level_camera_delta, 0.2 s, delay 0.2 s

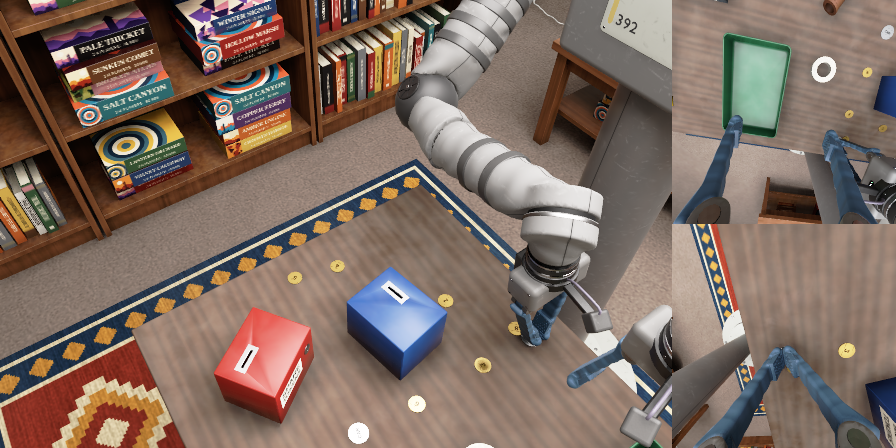R 269 774 445, 10 99 -2, -84 7 -53, 0. L 296 631 247, 0 100 0, -55 0 84, 124. Camera 790, -2 76 65, 100 3 0

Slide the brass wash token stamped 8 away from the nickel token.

R478484499500500500500 L500500500
